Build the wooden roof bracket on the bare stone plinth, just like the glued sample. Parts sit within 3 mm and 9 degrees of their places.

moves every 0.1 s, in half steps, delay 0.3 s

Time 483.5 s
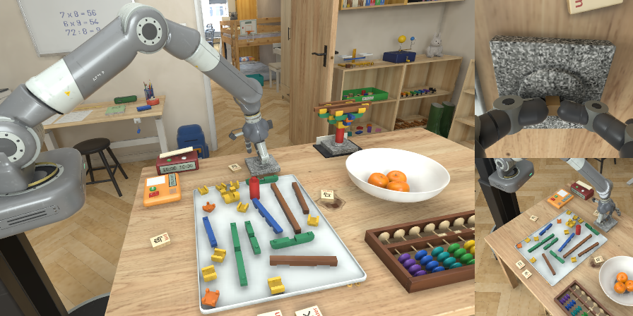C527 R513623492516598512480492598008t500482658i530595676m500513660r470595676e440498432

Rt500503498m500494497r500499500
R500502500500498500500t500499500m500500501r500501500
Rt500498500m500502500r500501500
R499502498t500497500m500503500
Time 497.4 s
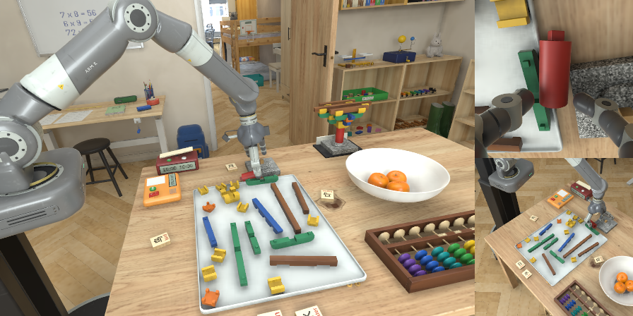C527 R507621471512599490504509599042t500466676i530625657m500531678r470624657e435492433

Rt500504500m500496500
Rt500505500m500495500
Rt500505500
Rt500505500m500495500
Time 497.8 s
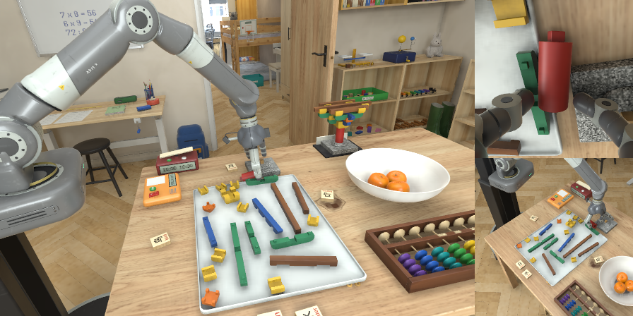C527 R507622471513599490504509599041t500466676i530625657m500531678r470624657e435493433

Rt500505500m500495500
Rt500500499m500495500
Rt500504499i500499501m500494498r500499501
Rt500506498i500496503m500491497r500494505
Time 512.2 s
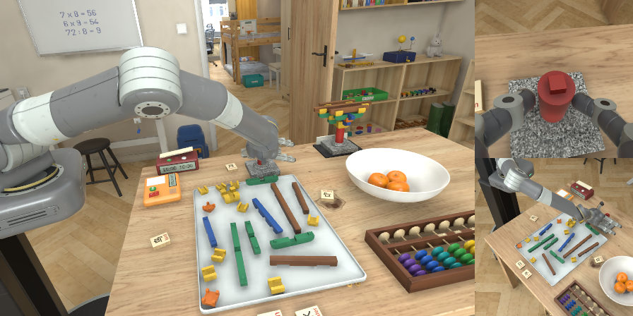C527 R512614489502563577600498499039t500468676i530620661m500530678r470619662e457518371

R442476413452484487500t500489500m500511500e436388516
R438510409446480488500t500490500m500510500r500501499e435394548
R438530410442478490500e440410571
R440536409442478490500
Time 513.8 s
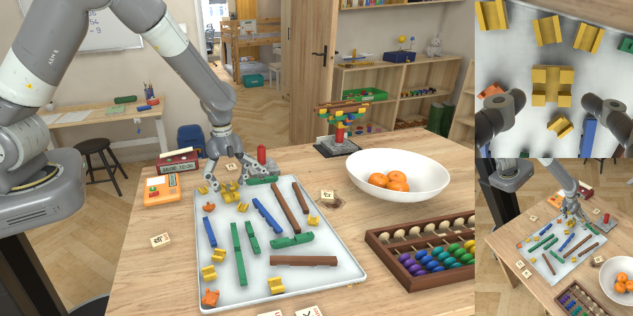C527 R482615442503600501593497537059t500458676i530624657m500540678r470625657e431474395

R501530497501500502500
R499538498
R499538498
R498530501
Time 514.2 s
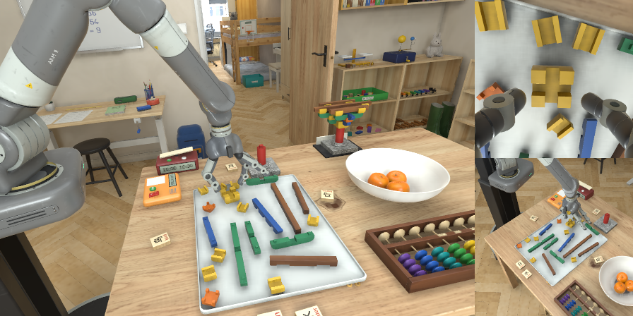C527 R482617442503600501593496537059t500458676i530624657m500540678r470625657e431474396

R501522502
hold
R499502498
hold
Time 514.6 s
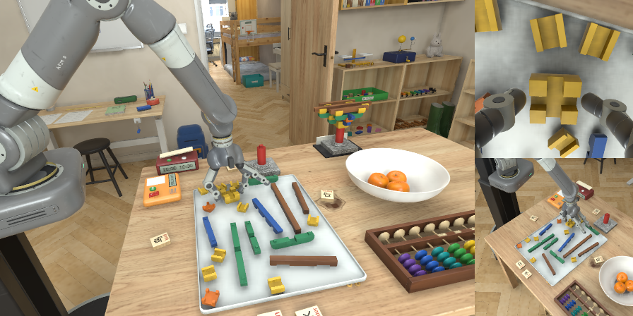C527 R481625442502600501593497537059t500458676i530624657m500540678r470625657e435478397

R500500500t500504500m500495500
Rt500505500
Rt500505500m500495500
Rt500505500m500495500
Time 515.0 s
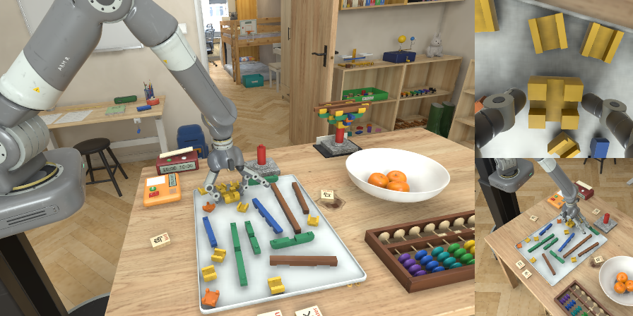C527 R481626441503600501593497537059t500458676i530624657m500540678r470625657e436479398

Rt500505500m500494500
Rt500503499m500495499
Rt500510498i500495504m500485496r500495505
Rt500516495i500493506m500475491r500493506
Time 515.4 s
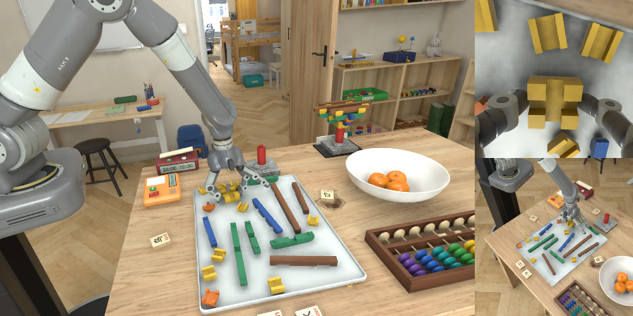C527 R481626441503600501593497537049t500463676i530624657m500535679r470625657e436479398

Rt500517495i500493506m500474491r500493506
Rt500518495i500492506m500474492r500492506
Ri500492506r500492506
Ri500492506r500492506
Ri500492505r500492505
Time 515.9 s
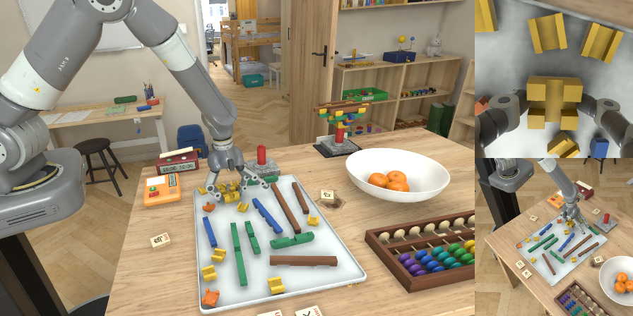C527 R481626441503600501593497537046t500464676i530619662m500533678r470619662e436479398

R500496500i500492505r500492505
R500480500i500493504m500475493r500492505
R501460502i500492504r500492504e483482484
R507436512500502500500
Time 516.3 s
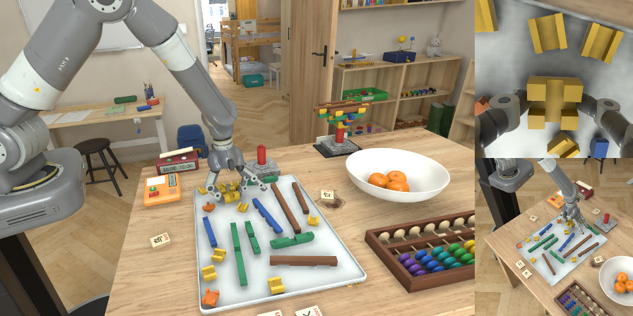C527 R481626441503600501593497537046t500464676i530610669m500533678r470610669e436479398

R517420527500504500500t500517496i500494503r500496502
R533422553498506501500i500494502r500495502
R548432577498508501500t500516496
R555444591501510502500i500497501m500475493
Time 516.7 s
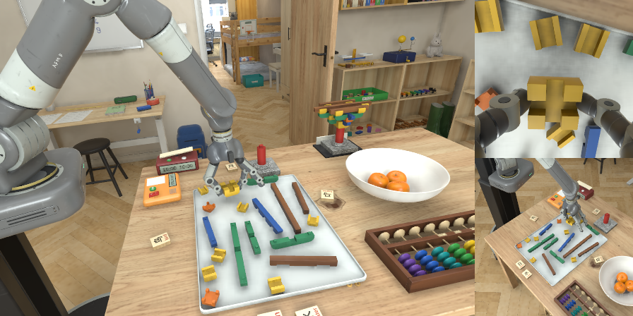C527 R482617443503600502593497536046t500464676i530600674m500533678r470600674e432475395

R557450594500510500500m500476493
R558456596500510500500t500515496
R559462598500510500500e532548555
R556472592500508500500e533556557
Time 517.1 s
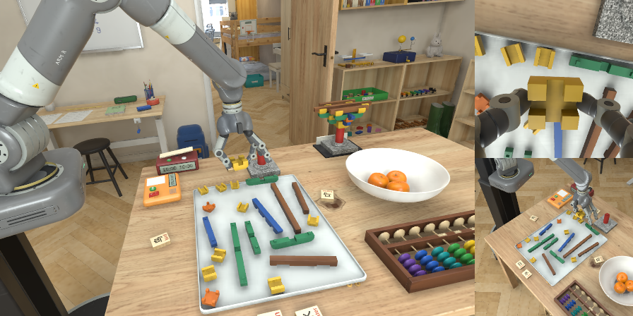C527 R492602458502600501595497530046t500464676i530594676m500534678r470595676e432475402

R552484584501508497500
R542502570501506497500
R533518553
R521528530501502497500
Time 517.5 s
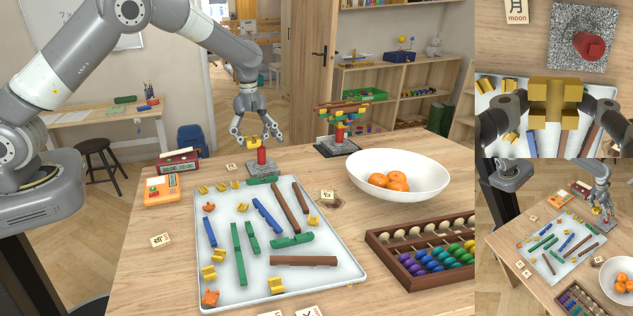C527 R505593479501600500597499523046t500464676i530594676m500534678r470595676e439486415

R508526511
R501514502
hold
hold
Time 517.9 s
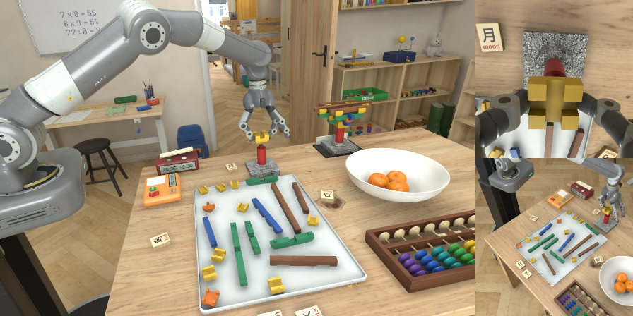C527 R512596491502600500598498520046t500464676i530594676m500534678r470595676e443497425

hold
R499504498
R499508498
R500508500
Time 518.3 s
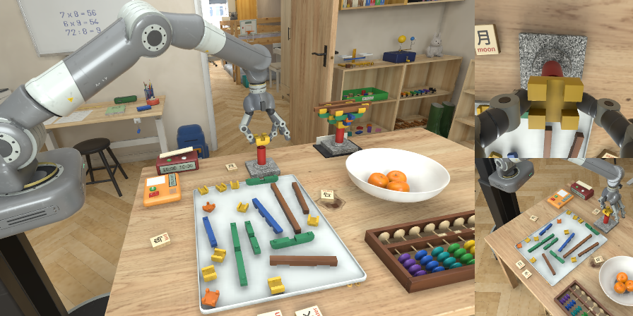C527 R512598491503600500598497520046t500464676i530594676m500534678r470595676e443498425

R500506500
R500506500
R500506500
R500504500
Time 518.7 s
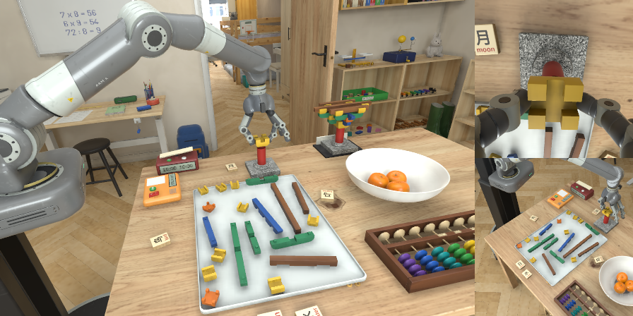C527 R512599491503600500598497520046t500464676i530594676m500534678r470595676e443498425

hold
hold
R500502500
R500506500499500498500t500511497m500482495
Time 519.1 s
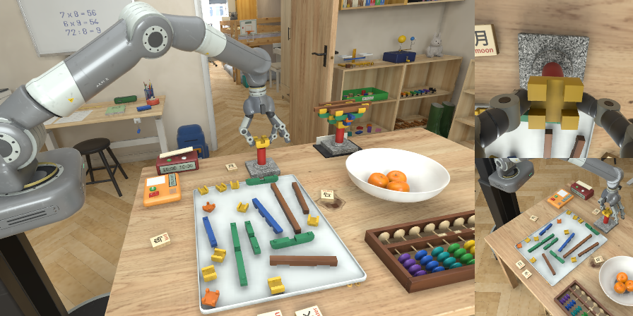C527 R512601491503600500598497520046t500464676i530594676m500534678r470595676e444499425

R500508500t500504499m500494499
R500506500t500499500m500501500
Rt500498500m500502500
Rt500497500m500503500
Rt500496500m500503500
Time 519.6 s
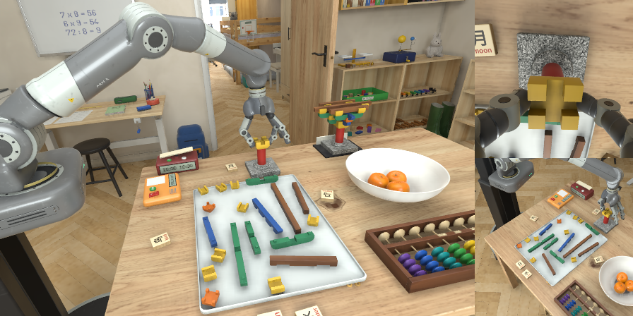C527 R512602491504600500598496520047t500464676i530594676m500534678r470595676e444499426

hold
Rt500498500i500507497r500507497
Ri500516492r500518490
R500496500i500517491r500520488
R500478500i500516490r500518488
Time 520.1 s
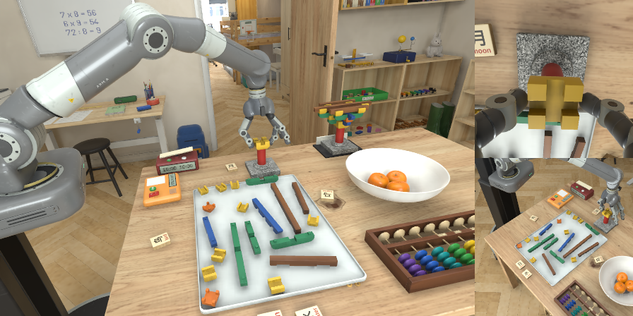C527 R512602491504600500598496520055t500460676i530595676m500538678r470595676e444499426

R501456497500502500500i500515489r500514490
R502438487500512500500i500512490r500510492
R507430476498524501500i500509493
R514446458498542501500
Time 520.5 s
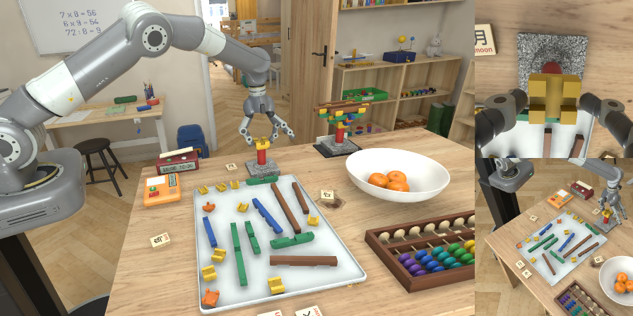C527 R512599491504600500598496520056t500460676i530613666m500538678r470616664e443498426

R518472445501554502500t500504500m500495500r500503497e497482474
R519494442501558502500t500512500m500488500e502488474
R519504447498558501500m500488500e502494483
R515518456498558501500t500511500m500488500
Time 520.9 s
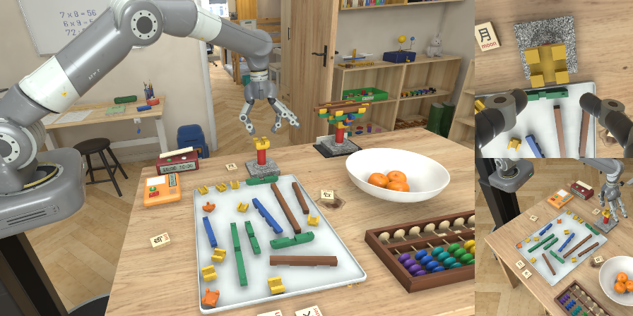C527 R514587484504600499600496495056t500460676i530625657m500538678r470620661e440492423

R511530462500558500500t500504500m500494500
R510540468499558498500t500504500m500496500
R508546477499556498500t500501500m500497499
R506552486499556498500t500505499i500498501m500491497r500502498
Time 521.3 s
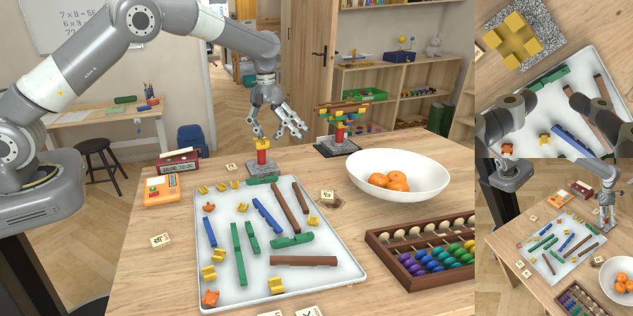C527 R518589473502600497587497451031t500471676i530624657m500525678r470621661e441490419

R505552488499558498500t500501500i500500499m500498499r500504496
R502552490499554498500t500504499i500499501m500493498r500502498
R502554492499550498500t500501501i500504496m500504502r500505495
R503552496499542498500t500502500i500504496m500499500r500504496
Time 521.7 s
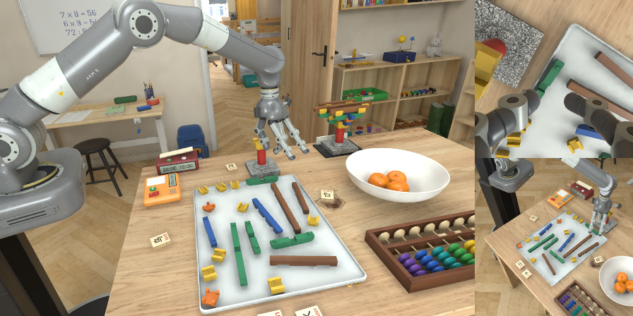C527 R520600468501600496557496418022t500474675i530622659m500519677r470620661e442493420

R502548499499534498500t500500501i500505496m500505502r500505496
R499540498499522498500i500503497
R499530498499512498500i500503497
R500516500i500505496r500504496
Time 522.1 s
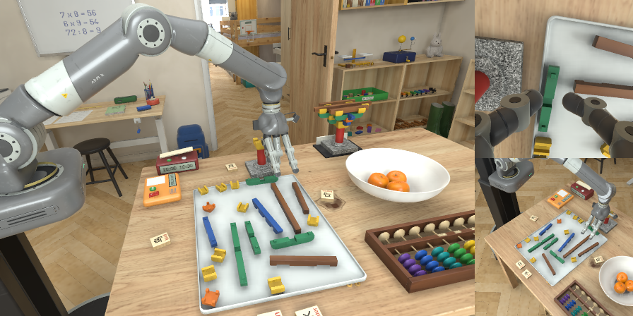C527 R520611467500600495524495403020t500476675i530620661m500519677r470619662e444498424

Ri500505496
Rr500503497
Rr500505496
R500500500
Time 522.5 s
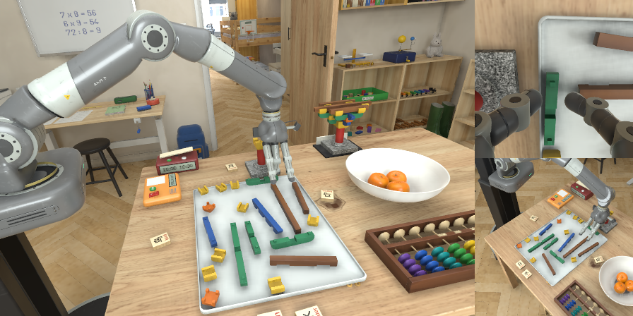C527 R520617467501600494515494401023t500475676i530621661m500522678r470622659e445501426

R500512500r500503497e505506493
R497524499502502499500
R499530498
R500528500500500500500t500505500m500495500
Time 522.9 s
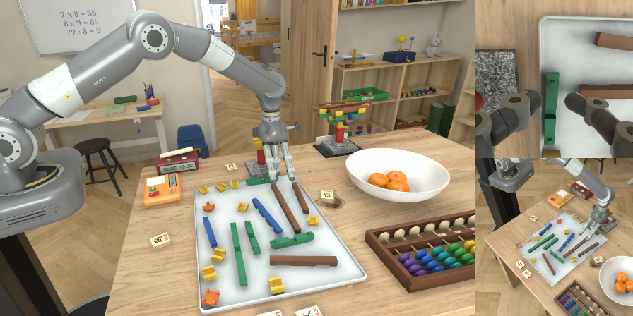C527 R520617467501600494515494401024t500475676i530625657m500522678r470625657e445501426

R500522500m500494500
R500516500t500505500
R500508500t500505500m500494500
Rt500505500m500495500
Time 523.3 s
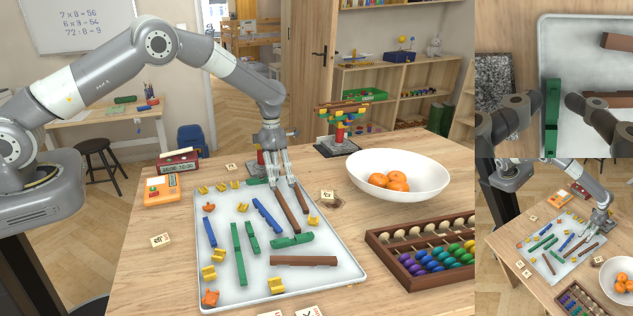C527 R520624467501600494514494401020t500477676i530625657m500520678r470625657e447504425

Rt500504498i500499501m500493497r500499501
Rt500510495i500496504m500483492r500493506
Rt500514493i500493506m500476488
Ri500492507m500479490r500493506
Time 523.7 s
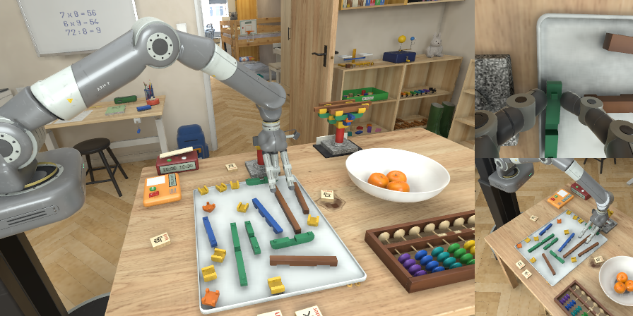C527 R520625467501600494515494401012t500481676i530625657m500517679r470625657e447505426

R500496500t500516493i500492506m500475488r500492506
R500478500i500492506m500474487r500492506
R498454501500498500500t500516493i500492506r500492506
R498426501500490500500i500492505r500492505
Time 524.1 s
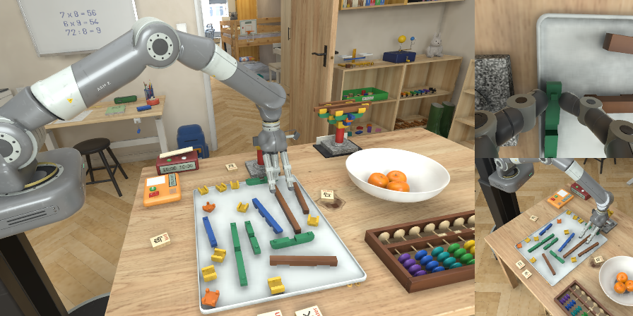C527 R520625467501600494514494401010t500482675i530618663m500515678r470618663e447506426

R498410505500480500500i500493505r500492505
R497412511501464502500i500497502r500493504
R494424519501448502500i500496502r500493504
R494436523499440503500i500501499r500494503
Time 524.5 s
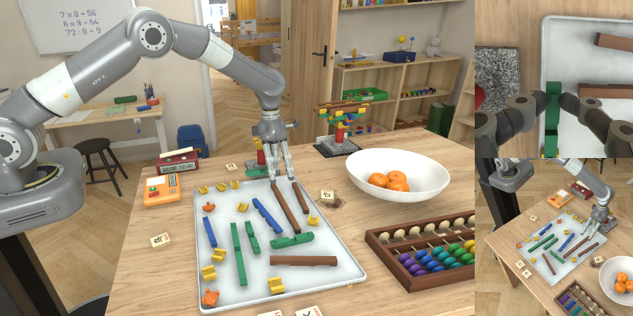C527 R520613467502600495520495402010t500482675i530608670m500515678r470608670e445500424

R492442527499440503500
R491450530501442502500i500506496r500496502e496490493
R490458532501442502500r500496502e497494495
R489468540498440501500e498502505
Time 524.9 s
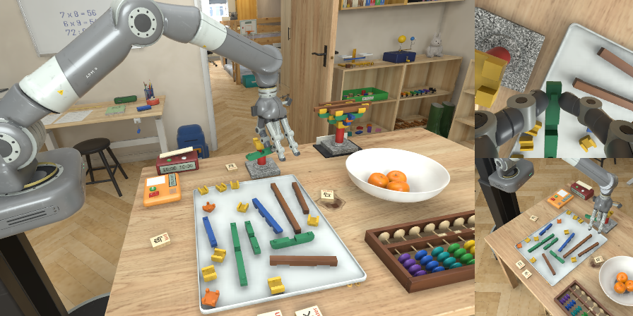C527 R519596471503600496557495418010t500482675i530602674m500515678r470600674e441493422

R487474548500440500500
R484482551500442500500
R484488554500442500500
R484498559498444501500
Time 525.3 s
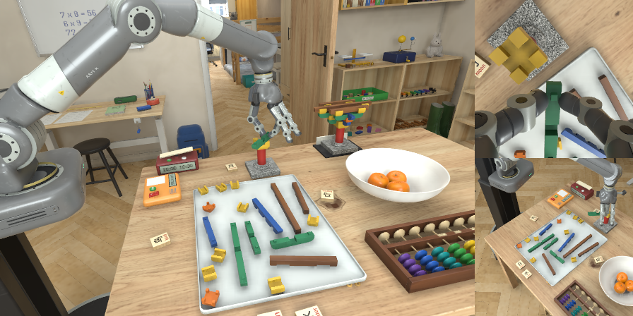C527 R516587480504600497588495453010t500482675i530603674m500515678r470596676e440491422

R484504559499448498500
R485512553500456500500
R488516545500466500500
R492524532500478500500
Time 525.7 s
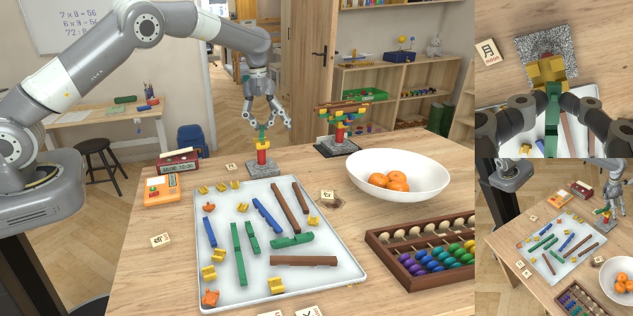C527 R513586493504600499600495495010t500482675i530603674m500515678r470596676e440494426

R496526514499488498500
R499516503
R500504500
hold
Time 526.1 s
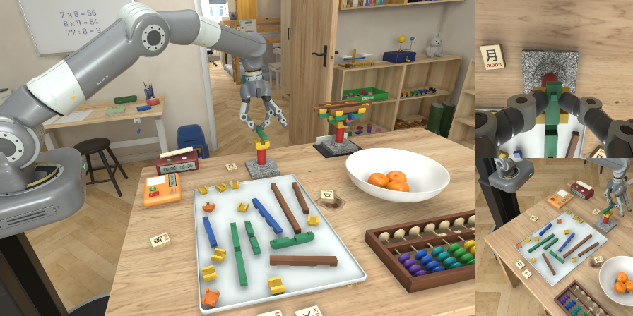C527 R510590501505600499598495518010t500482675i530603674m500515678r470596676e440498432

hold
R500504500
R498510501503500501500
R498512501
R500508500
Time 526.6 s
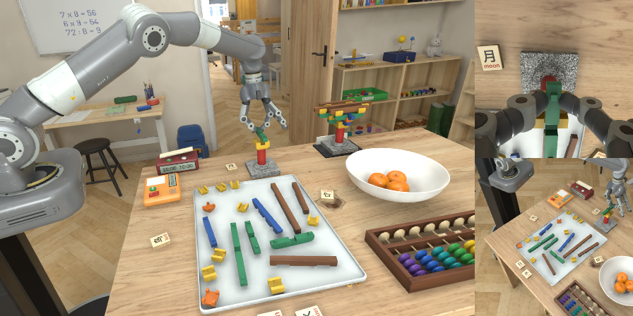C527 R510591501505600499598495519010t500482675i530603674m500515678r470596676e440499432

R498506501
R500506500
hold
R500500500
